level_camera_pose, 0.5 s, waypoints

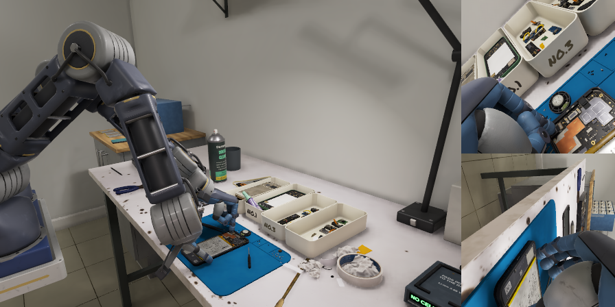R -95 403 633, 44 82 37, -61 -3 79, 68, tips 12 -1 105, 17 81 105, 3 77 105, -10 75 102. L -19 399 726, 13 98 -12, -81 3 -58, 0, tips 18 -37 68, 14 -40 105, 5 -36 63, -8 -34 55. Camera 418, -1 27 96, 100 5 0
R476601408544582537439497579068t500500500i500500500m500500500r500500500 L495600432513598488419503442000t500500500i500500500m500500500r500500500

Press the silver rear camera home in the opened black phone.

R476601408544582537439496579053t500507500i500495501m500501500 L495602432513598488419503442000i500499501
